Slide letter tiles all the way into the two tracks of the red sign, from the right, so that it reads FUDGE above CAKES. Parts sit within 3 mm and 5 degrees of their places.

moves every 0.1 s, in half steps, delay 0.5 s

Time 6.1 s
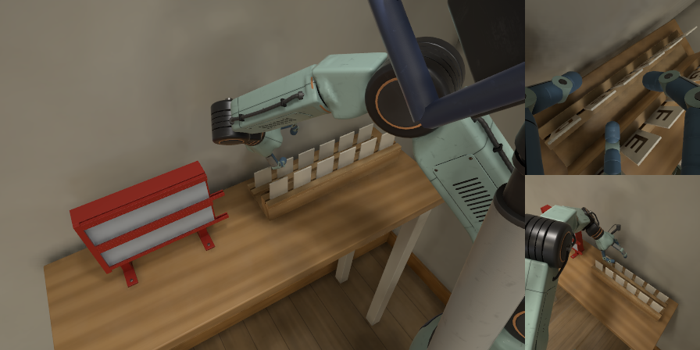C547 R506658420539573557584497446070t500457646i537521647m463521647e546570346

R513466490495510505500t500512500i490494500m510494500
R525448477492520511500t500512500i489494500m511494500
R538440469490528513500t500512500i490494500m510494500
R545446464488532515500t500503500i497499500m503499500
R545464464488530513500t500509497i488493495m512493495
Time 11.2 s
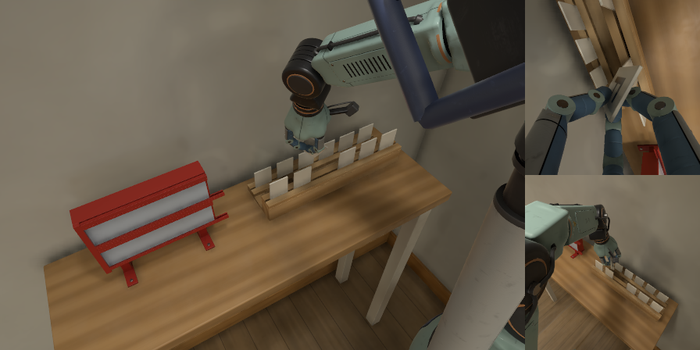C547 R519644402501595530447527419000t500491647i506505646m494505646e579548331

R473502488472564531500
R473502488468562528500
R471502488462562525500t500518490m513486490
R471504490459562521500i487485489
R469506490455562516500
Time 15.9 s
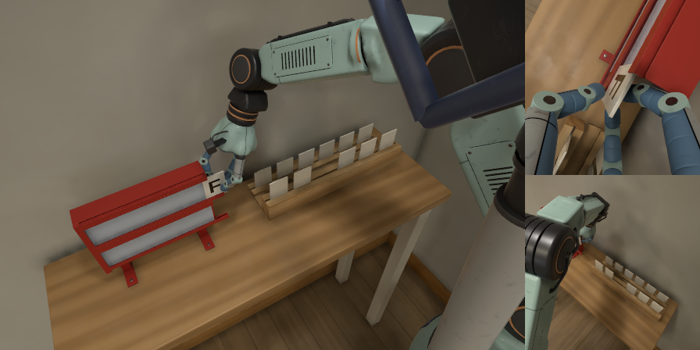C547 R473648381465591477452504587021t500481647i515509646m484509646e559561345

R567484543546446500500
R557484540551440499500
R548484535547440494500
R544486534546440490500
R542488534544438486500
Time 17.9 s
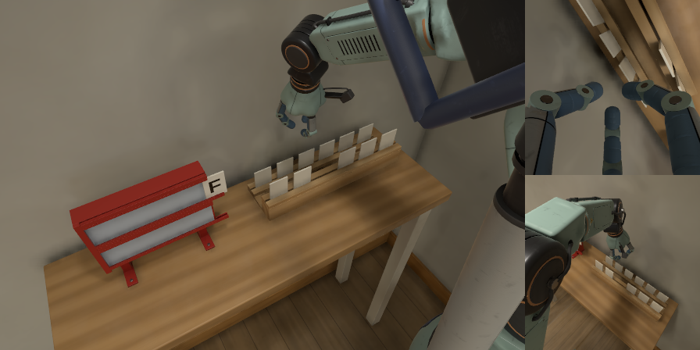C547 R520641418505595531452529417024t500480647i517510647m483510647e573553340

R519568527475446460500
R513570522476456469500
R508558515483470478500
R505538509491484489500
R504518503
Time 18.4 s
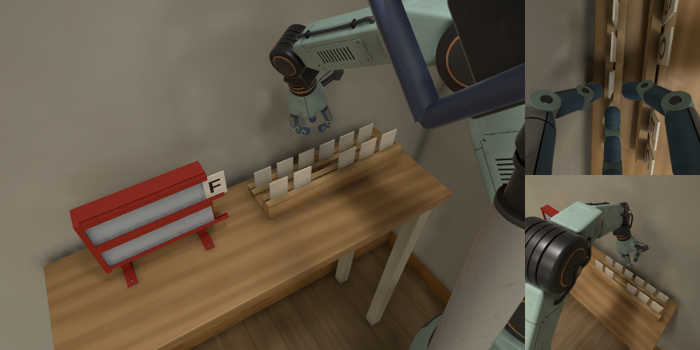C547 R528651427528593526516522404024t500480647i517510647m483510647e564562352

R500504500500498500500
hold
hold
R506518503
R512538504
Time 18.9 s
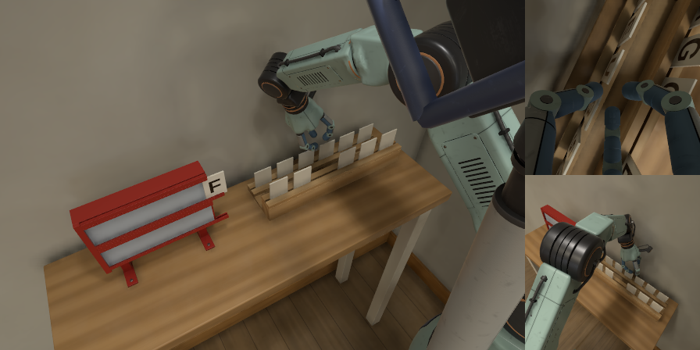C547 R532666431541589521546500411024t500480647i517510647m483510647e558572359

R515550506
R517552510t500505500i496497500m504498500
R517546510
R513540508t500505500i496497500m505498500
R509526507t500505500i495497500m505497500
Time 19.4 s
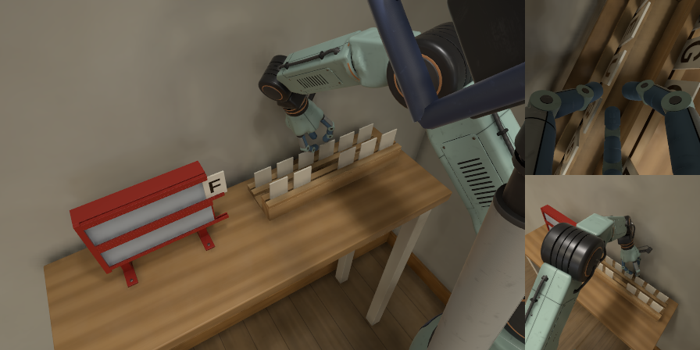C547 R532668431540589521547500412024t500480647i517510647m483510647e558573360

R505516505t500505500i495498500m504497500
Rt500505500i495498500m505497500
R500502502t500501500i495497500m505497500
Ri495496500m500500499
Ri494496499
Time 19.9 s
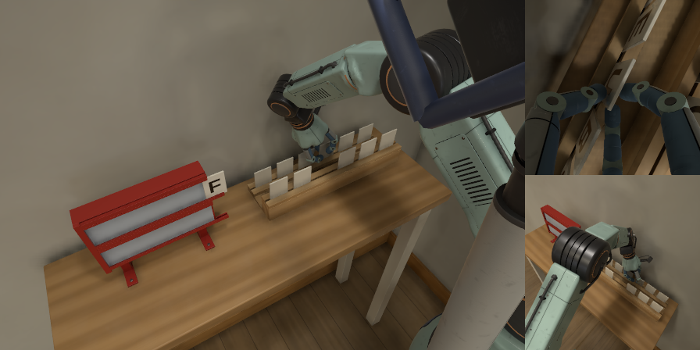C547 R536680433540589521547500412014t500485647i513507647m487508647e557577364

Rt500508496i494496495m508495495
Rt500514493i488492490m515490491
R500498500t500518491i484489487m520488488
R500482500m517489489
R500464500i484489488m516489489
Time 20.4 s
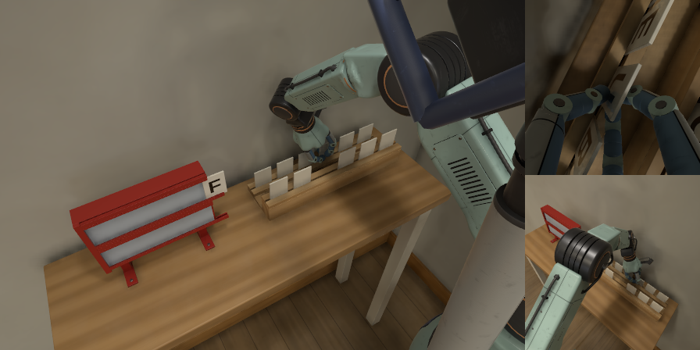C547 R537682434540589521547500412005t500488647i507505648m492505647e557577364

R502448498504504503500t500515492m517489488
R502436498505510507500
R497428490514524518500
R490426481522540529500i483489487
R482436469525552538500
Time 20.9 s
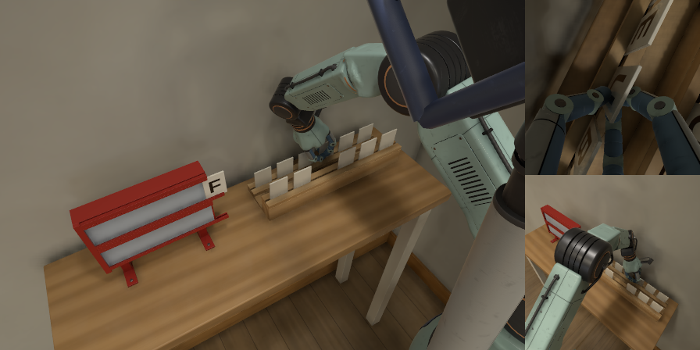C547 R537679434540589521547500412000t500490646i506504646m495505646e558576363

R473450462525556542500
R469464462521558543500
R467472461516562546500
R468478464512562546500
R468482466506562545500
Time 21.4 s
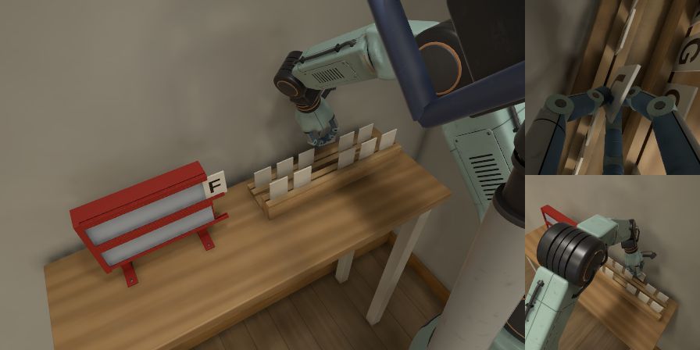C547 R535661431530592526524519405000t500490647i506504646m495505646e566563354

R468484466500564546500
R468486468496564546500
R468486468490564543500
R468488468485564540500
R468490470481566540500
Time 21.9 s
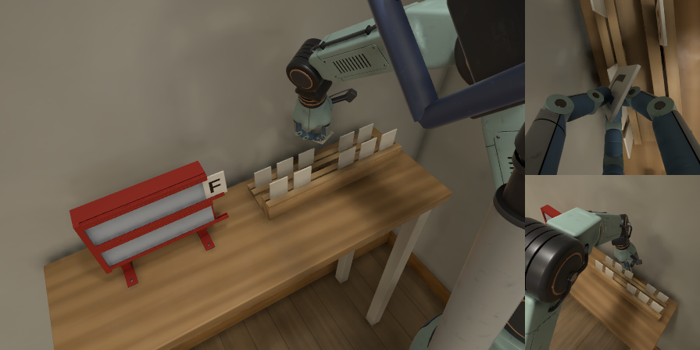C547 R526653421507595531460532414000t500490647i506504646m495505646e573554343

R468492470475566537500
R468490470470562532500
R466492469466562528500
R464494469460562525500
R462494469457562521500
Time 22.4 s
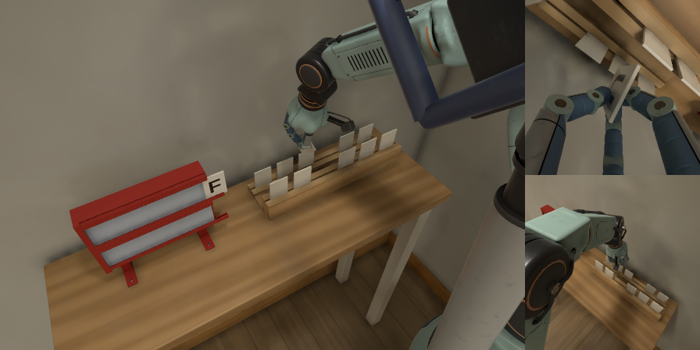C547 R517650412486595527411500454000t500490647i506504646m495505646e578550337

R462494469454562516500
R460496466452560512500
R454498464451558508500
R449498461449558505500
R445502458451552502500
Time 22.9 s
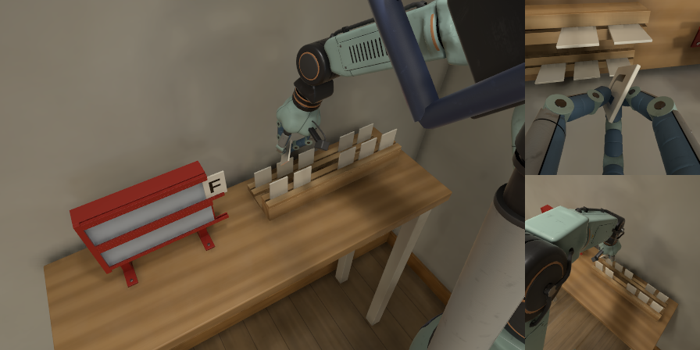C547 R507648403472595511406470517000t500490647i506504646m495505646e577551338

R443504458456546498500
R452504467470532496500
R466504479482518498500
R483502490
hold
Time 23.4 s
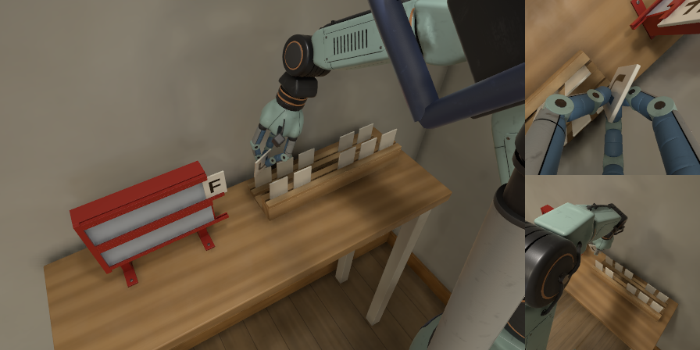C547 R494647393464592487435485574000t500490647i506504646m495505646e571555343

hold
hold
R493502495498504498500
R483502492499506494500
R477502489
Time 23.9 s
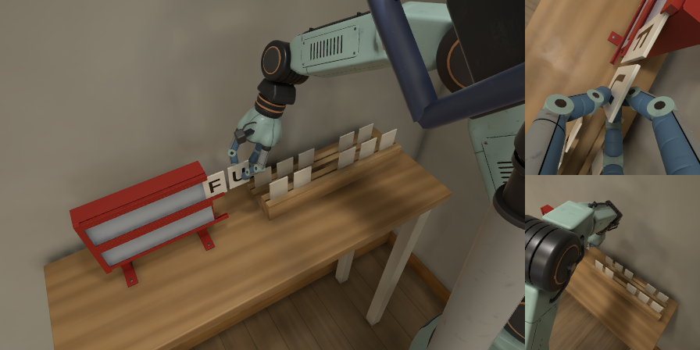C547 R485647386462589476451502587000t500490647i506504646m495505646e566558345

R477502489
R478502487
R476504487
R474504486500500498500
R474502486
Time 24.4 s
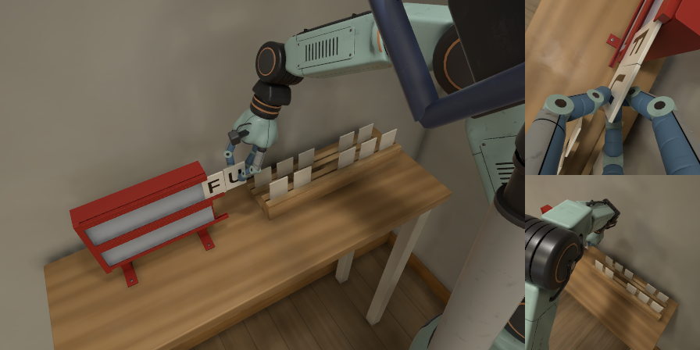C547 R482648385463590477454504589000t500490647i506504646m495505646e565558345

R476502487
R479502487
hold
R496500497
hold
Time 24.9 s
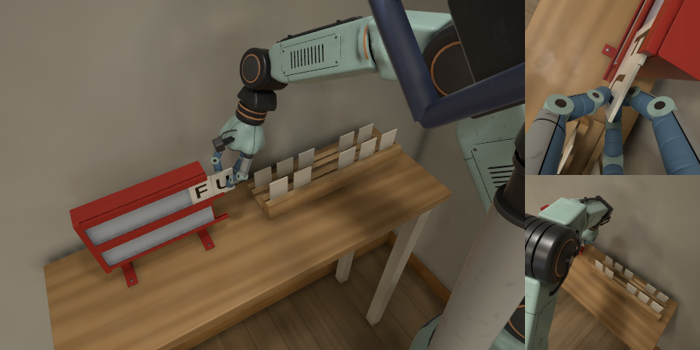C547 R475648381464591477454504589000t500490647i506504646m495505646e561560345

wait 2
Rt500511494i488492491m512492492
Rt500503499i496498498m504497498
R500498500t500499500i501501500m499501500
Rt500497500i503501500m497501500
Rt500495500i505502500m495502500
R500500502t500493499i507503500m493502500
Rt500496500i506502500m493502501
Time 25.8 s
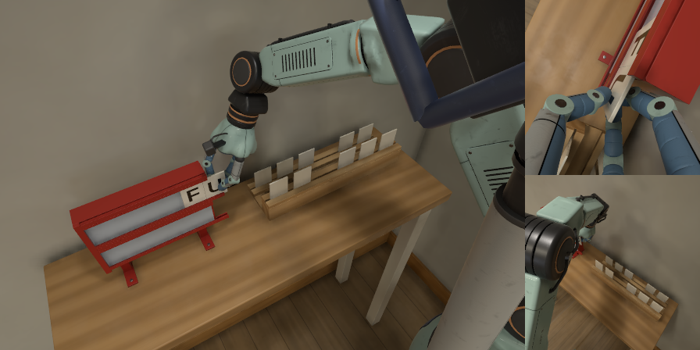C547 R472648380464591477454504589000t500490647i506505646m495505646e559561344

R503500504t500496500i506502500m494502501
R509500507t500497500i506502500m495502500
R517498510502500500500
R530496518506496501500i502501500m498501500
R543492524512486502500
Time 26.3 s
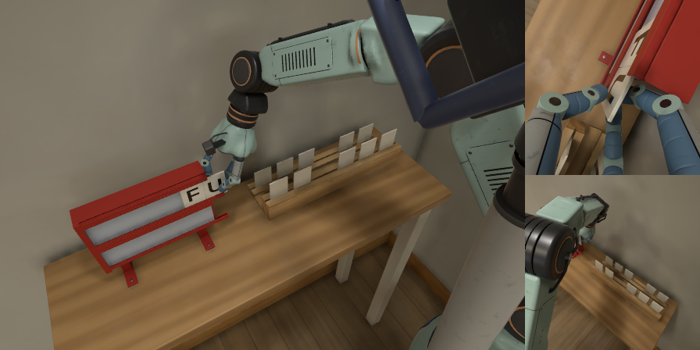C547 R472648380464591477454504589014t500483646i512508646m489507646e559561344

R545490526526470501500
R539484529540454503500
R531482526548444500500
R525480525549440496500
R517480522547440494500
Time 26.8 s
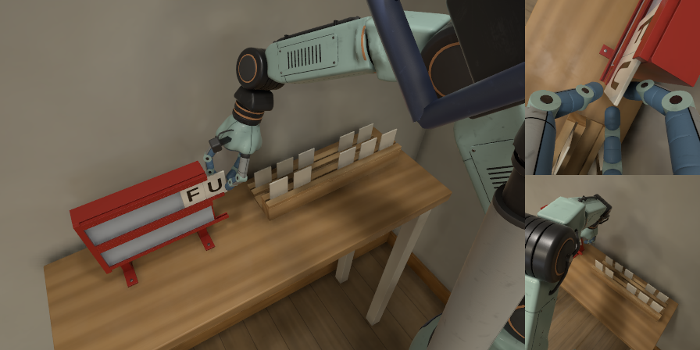C547 R478648383464591479452501587024t500480646i518510646m483510646e563559344

R515484522546440490500
R513486522544438486500
R509488523541438481500
R507492525535438476500
R505496525534438472500
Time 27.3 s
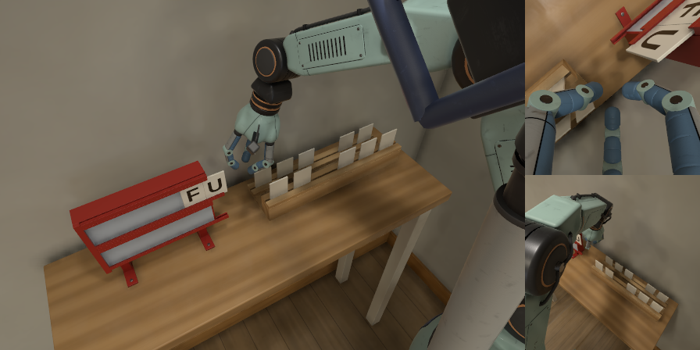C547 R487643391469595499418474551024t500480646i518510646m483510646e569553339

R503504525530438470500
R499514522525438467500
R495520520519436464500
R494524515515436462500
R494528513511436459500
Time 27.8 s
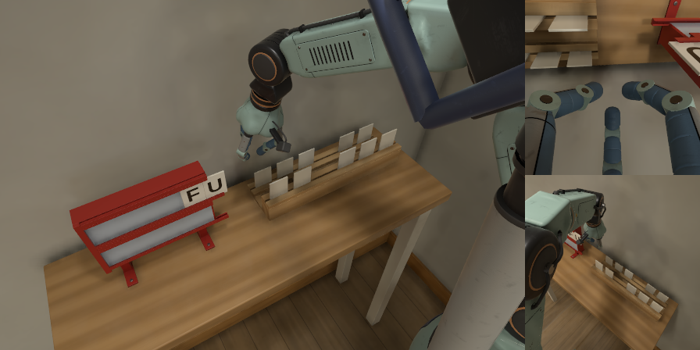C547 R490640398480596520403482487024t500480646i518510646m483510646e569553336

R495528509505438458500
R493530507500438456500
R493532507494438455500
R493532507490440456500
R493534505486440456500
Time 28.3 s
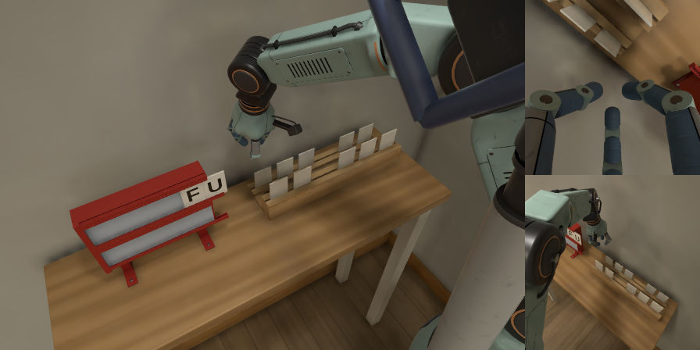C547 R490644404496595530428518433024t500480646i518510646m483510646e560558340

R491536505482442455500
R489540505477442457500
R491544505475448462500
R492544503476454467500
R494538503481466475500
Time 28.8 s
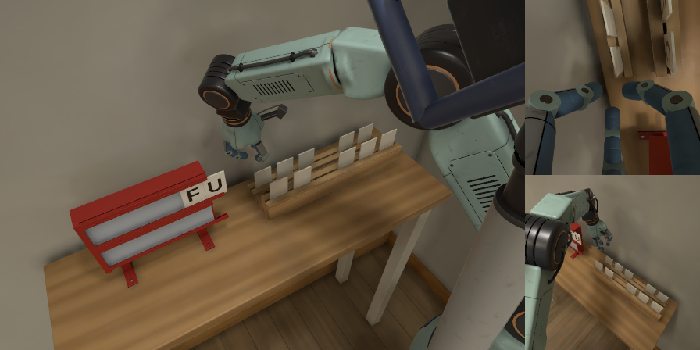C547 R489652406518594530487532406024t500480646i518510646m483510646e547569345

R494528501488478486500
R498516502493490493500
R500504500498498498500
R500500500
hold
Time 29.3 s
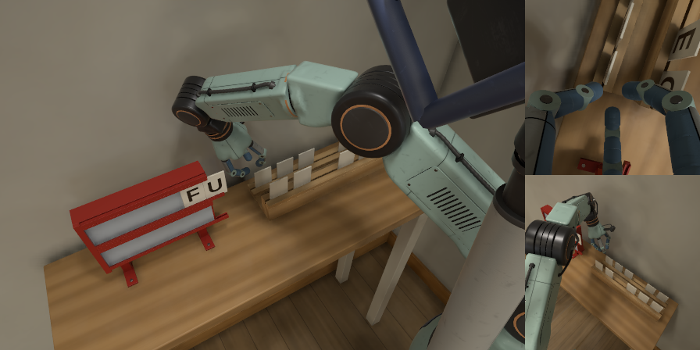C547 R487663407539589523540506409024t500480646i518510646m483510646e534586350

R500502500
R503518504
R509536507
R515548510
R517552510t500505500i496498500m504498500
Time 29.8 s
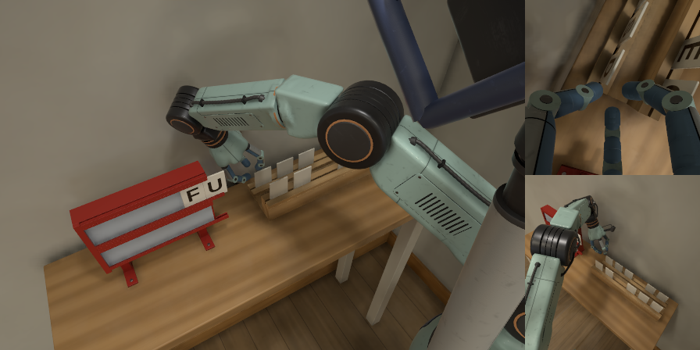C547 R487666407541588522546500411024t500480646i518510646m483510646e533588350

R517548510
R513538508t500505500m504498500
R509526507t500505500i496498500m504497500
R505516505t500505500i496498500m504497500
R502506502t500505500i496498500m504497500
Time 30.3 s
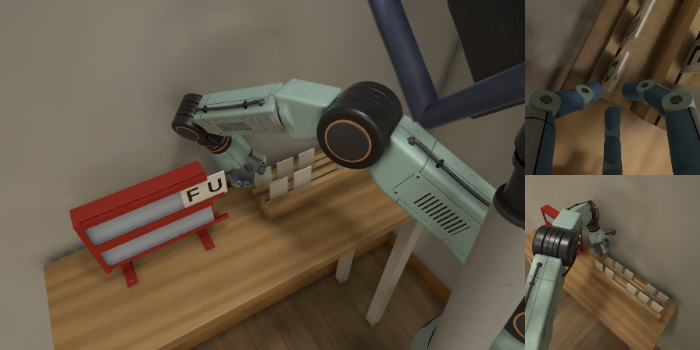C547 R489674409541588522546500411024t500480646i517510646m483510646e533590352

Rt500505500i496498500m505498500
Rt500499500i496497500m501500500
Ri496497500m500500499
Rt500499499i495496499
Rt500504498i497498498m504497498
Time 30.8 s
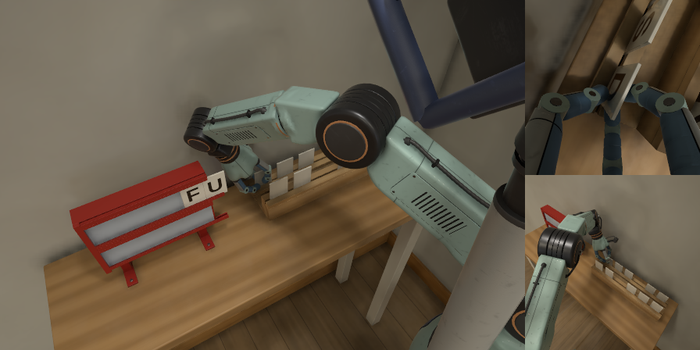C547 R491682410541588522546500411010t500488647i512507646m489506647e533592354

R500498500t500511495i491494494m511493494
R500484500t500516492i486491489m517490489
R500464500502504502500t500516492i484489488m517489489
R500448498512518514500m515489489
R503440494521536527500t500515492
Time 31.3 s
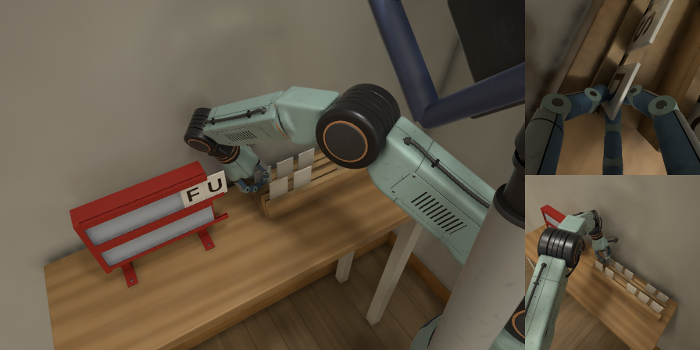C547 R491682410541589522546500411006t500487647i507505647m490506646e533592354

R503446490526548536500
R501460490527556542500
R500470488524560546500
R502472486520562547500
R502476486514562546500
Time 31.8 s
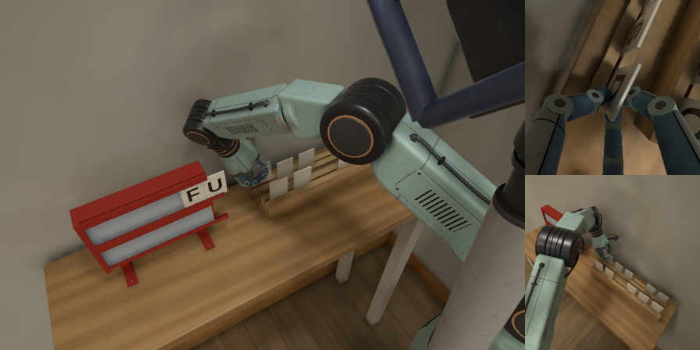C547 R491674410537590524538509408000t500490646i506504646m494505645e538583351

R502478486508562547500i486488489
R502480486502564547500
R500480486498566546500
R500480486492564543500
R500482486488564543500m514488490
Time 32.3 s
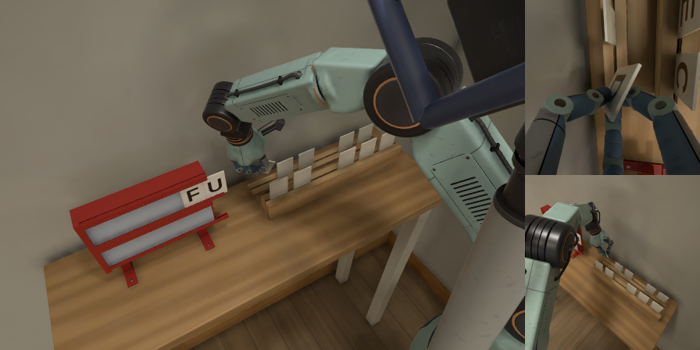C547 R491664407514594531478533408000t500490646i506504646m494505645e550567345

R500482486483566540500
R498482486475564537500
R498484486469564534500
R498484486466564530500
R498486484462564525500
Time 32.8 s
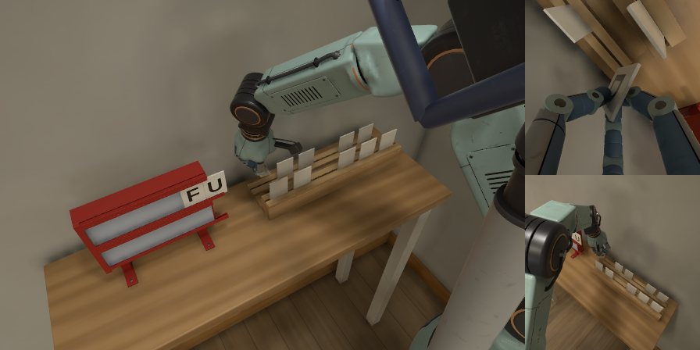C547 R490659403491595529420510441000t500490646i506504646m494505645e561558341

R496484483459564523500
R496486481455560518500
R496486481452560514500i486488489m513487489
R495486479448560509500
R493486477447558505500
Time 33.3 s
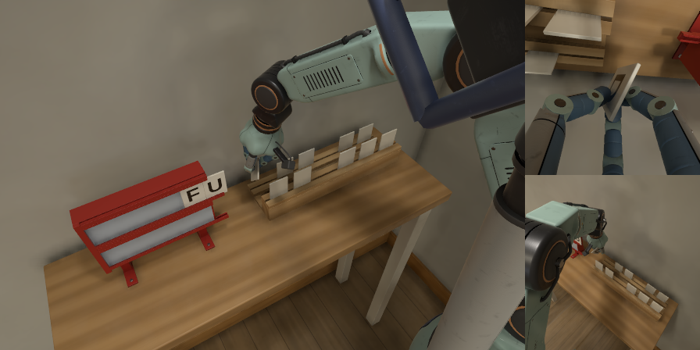C547 R489654399474595516403474500000t500490646i506504646m494504645e567555340

R489486474449552501500
R487486474454546498500i487487489
R487490476466534496500
R488494484480520497500
R493498491490510499500
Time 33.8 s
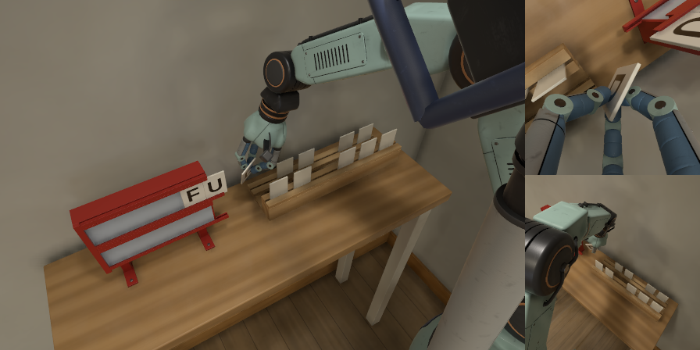C547 R488650393464593493426477563000t500490646i506504646m494504645e568556343

hold
hold
R492500497498500500500
R483500492494502499500
R479500489
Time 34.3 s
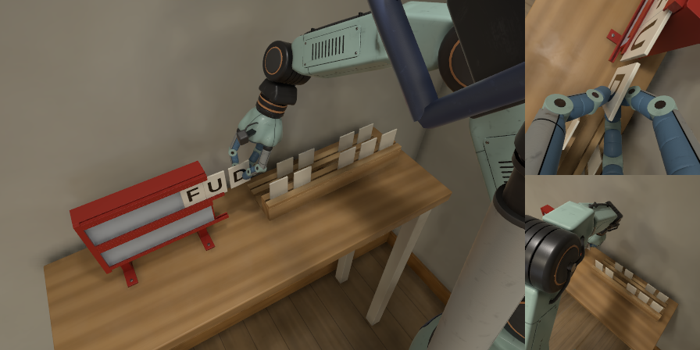C547 R485648386461589477451501587000t500490647i506504646m494504645e567558345

R479502489
R477502489t501516491i488487490m512487490
R474504486
R474504486502500498500
R474504486
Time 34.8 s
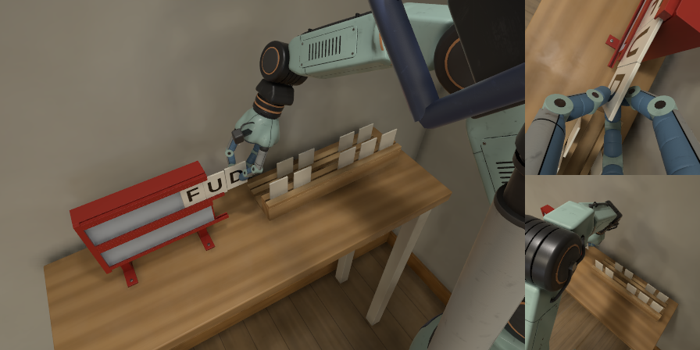C547 R482648385461588474453504588000t500490647i506504646m494504645e565559346

R476502487
R479500489
R487500492
hold
hold
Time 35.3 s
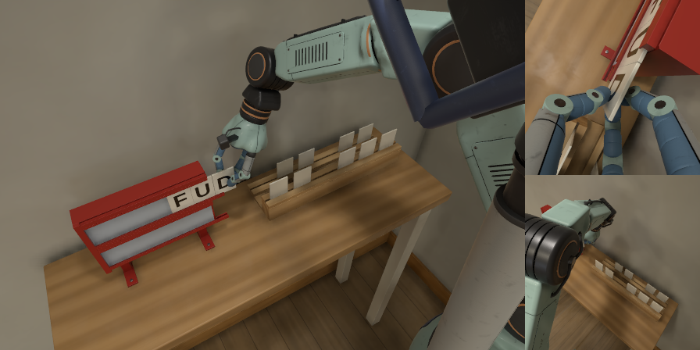C547 R476648382462589475453504588000t500490647i506504646m494504645e561560345

hold
Rt500508496i494493496m506493496
R502498500t500501500i499500500m501500500
Rt500498500i502501500m498501500
R500500500t500496500i504502500m496502500
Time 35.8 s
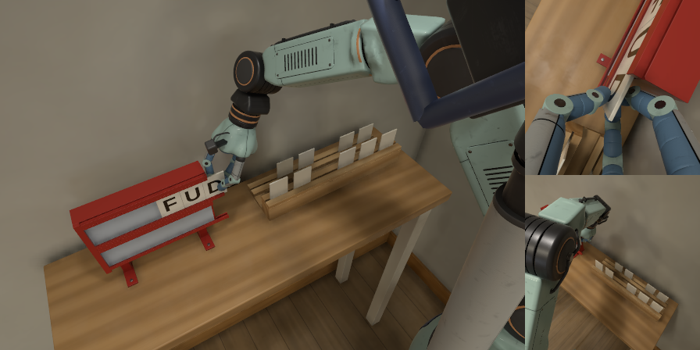C547 R472648380461589475453504588000t500490647i506504646m494504645e560561345

Rt500494499i507503499m494503500
R498500502i508503500m493503501
R500498502t500498500i505502501
R503500504t500497500i506503501m494503500
R509500507i506503501m496502500
R517498510
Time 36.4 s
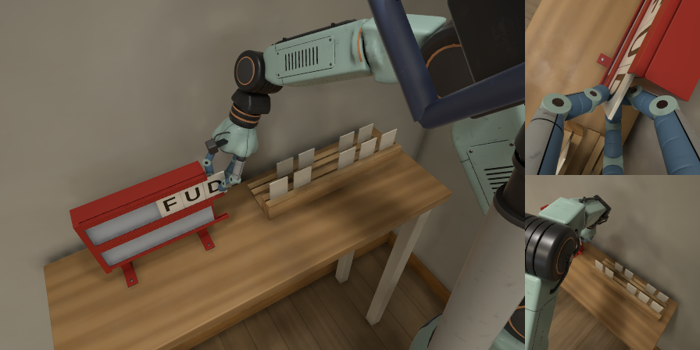C547 R472648380461589475453504588007t500486647i509506646m492506646e560561345

R534494519502496500500i501501500
R553492527510490501500
R574486536526474503500
R585480542540458505500
R582476539548448502500
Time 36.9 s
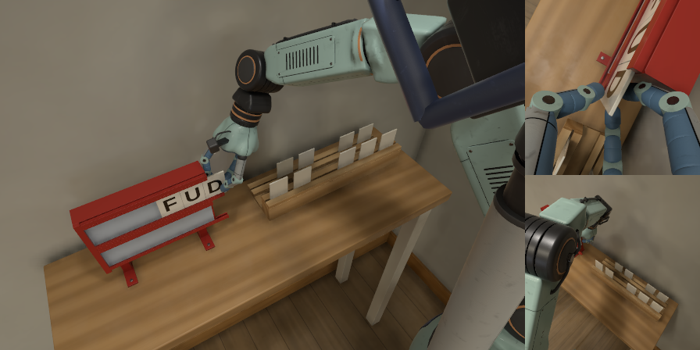C547 R474648381461589475453504588023t500481646i517510646m484510646e561560345

R572476532551442499500
R563476528551440495500
R559478526550440490500
R555480523548438486500
R553482523545438482500
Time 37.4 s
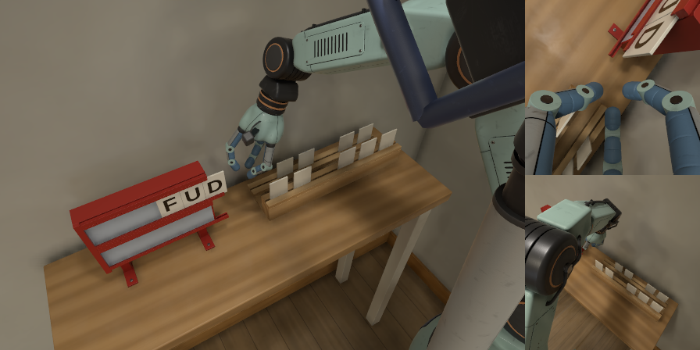C547 R491645390463592486434484574024t500480646i518510646m483510646e572553341

R551484523541436477500
R549484523538436473500
R549484523532436468500
R549488523529434465500
R549490523523434463500
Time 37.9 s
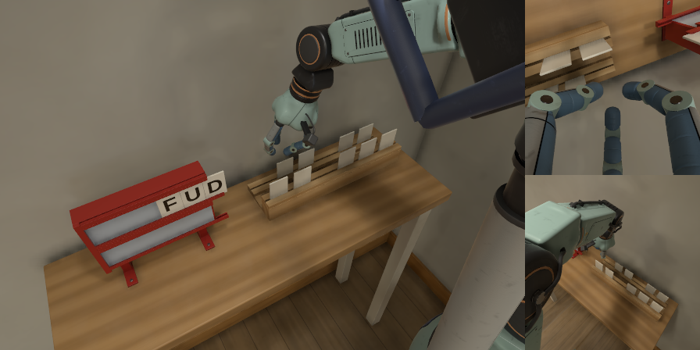C547 R508639398471595510406470514024t500480646i518510646m483510646e582547332

R551492523517436460500
R551496525512436457500
R551500525506436456500
R551504525500436456500
R553508525496436455500
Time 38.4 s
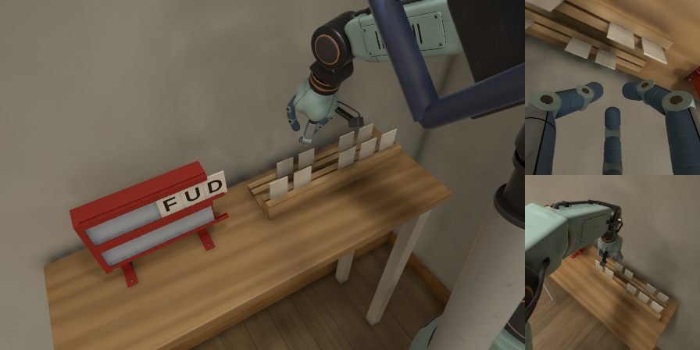C547 R522635405485595526413500451024t500480646i518510646m483510646e586545328

R555518525492436455500
R555528525486436454500
R555542527480438453500
R551554525477442457500
R544568522477446461500
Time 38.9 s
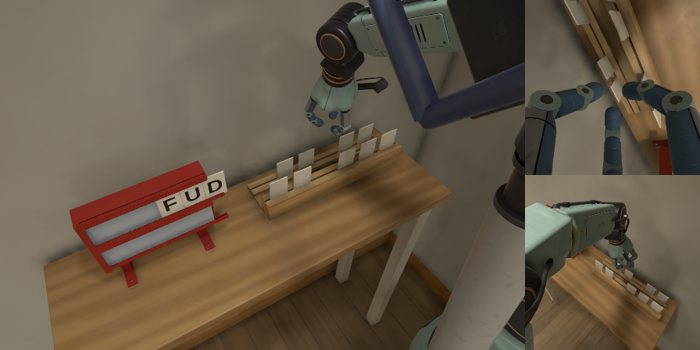C547 R537634411506595529463529412024t500480646i518510646m483510646e585546330

R534574517478456469500
R523562511485470480500
R513540506491484489500
R506518501
hold
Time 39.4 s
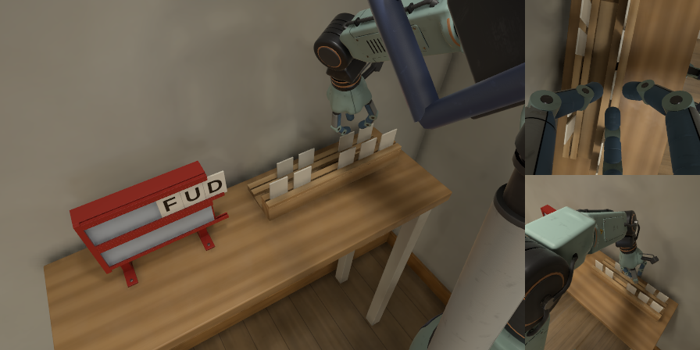C547 R552645418530592523527515405024t500480646i518510646m483510646e579551341

hold
hold
R506516503
R511534506
R513546508
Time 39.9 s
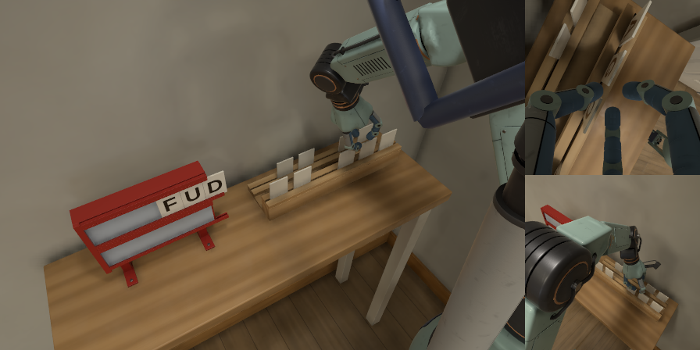C547 R557656420539590520546500411024t500480646i518510646m483510646e575555346

R515550508t500505500i496498500m504498500
R515548508
R513538508t500505500i496498500m504498500
R507526505t500505500i496497500m504497500
R503516504t500505500i496497500m504497500
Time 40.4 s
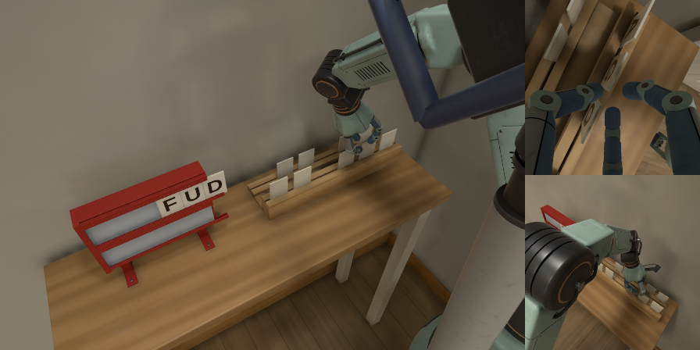C547 R559662421539590520546500411024t500480646i518510646m483510646e575557349

R502506502t500505500i496497500m504497500
Rt500505500i496497500m504497500
Rt500499500i495497500m500500499
Rt500499499i495497499m499500499
Ri494496499
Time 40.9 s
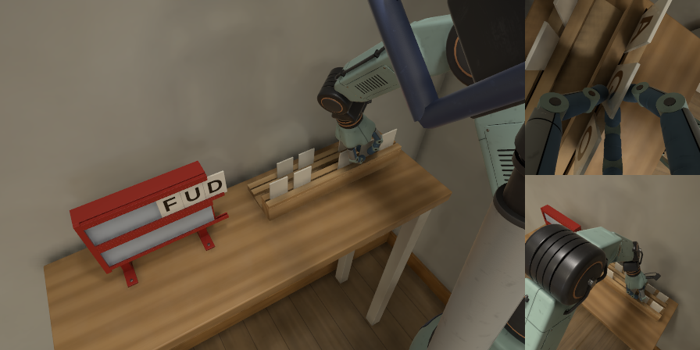C547 R561671423539590520546500411010t500488647i512507647m488507647e573560353

Rt500507497i496497497m505497498
R500498500t500513495i490493493m513493494
R500482500t500517491i485490488m518489489
R500464500t500517491i484488487
R500442500t500516491
